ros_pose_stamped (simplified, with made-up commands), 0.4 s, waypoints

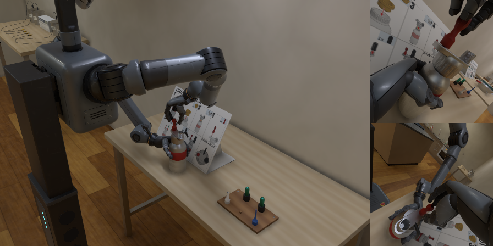R 457 -5 248, -2 7 -100, -33 94 7, 32, tips 17 22 123, 26 71 125, 6 71 125, -13 41 66. L 446 -45 94, -10 -95 -29, -99 10 0, 70, tips 17 -3 124, 28 -90 125, 6 -88 125, -17 -91 121. Base. Camera -368 -1128 1010, 54 69 -49, 78 -62 -1
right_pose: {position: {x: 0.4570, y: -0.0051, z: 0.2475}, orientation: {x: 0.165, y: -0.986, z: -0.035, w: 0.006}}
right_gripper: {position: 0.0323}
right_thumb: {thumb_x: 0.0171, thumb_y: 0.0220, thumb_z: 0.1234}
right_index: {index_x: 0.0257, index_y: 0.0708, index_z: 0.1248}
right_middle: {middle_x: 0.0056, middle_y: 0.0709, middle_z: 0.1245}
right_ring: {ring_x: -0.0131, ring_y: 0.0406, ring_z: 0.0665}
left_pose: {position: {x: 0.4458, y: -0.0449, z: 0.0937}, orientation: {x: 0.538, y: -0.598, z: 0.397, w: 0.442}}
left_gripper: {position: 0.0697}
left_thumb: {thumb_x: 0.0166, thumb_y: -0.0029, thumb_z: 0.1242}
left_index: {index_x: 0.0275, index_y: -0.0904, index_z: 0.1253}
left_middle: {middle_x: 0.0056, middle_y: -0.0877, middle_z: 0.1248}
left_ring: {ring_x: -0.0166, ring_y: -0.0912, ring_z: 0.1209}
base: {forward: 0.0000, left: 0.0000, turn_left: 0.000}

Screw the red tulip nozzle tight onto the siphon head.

right_pose: {position: {x: 0.4564, y: -0.0030, z: 0.2462}, orientation: {x: 0.573, y: -0.819, z: -0.025, w: 0.016}}
right_thumb: {thumb_x: 0.0170, thumb_y: 0.0218, thumb_z: 0.1234}
right_index: {index_x: 0.0255, index_y: 0.0708, index_z: 0.1248}
right_middle: {middle_x: 0.0056, middle_y: 0.0707, middle_z: 0.1244}
right_ring: {ring_x: -0.0134, ring_y: 0.0407, ring_z: 0.0660}
left_pose: {position: {x: 0.4461, y: -0.0446, z: 0.0938}, orientation: {x: 0.539, y: -0.598, z: 0.395, w: 0.442}}
left_gripper: {position: 0.0548}
left_thumb: {thumb_x: 0.0175, thumb_y: -0.0117, thumb_z: 0.1250}
left_index: {index_x: 0.0305, index_y: -0.0878, index_z: 0.1252}
left_middle: {middle_x: 0.0046, middle_y: -0.0824, middle_z: 0.1241}
left_ring: {ring_x: -0.0185, ring_y: -0.0881, ring_z: 0.1210}
base: {forward: 0.0001, left: 0.0000, turn_left: 0.000}
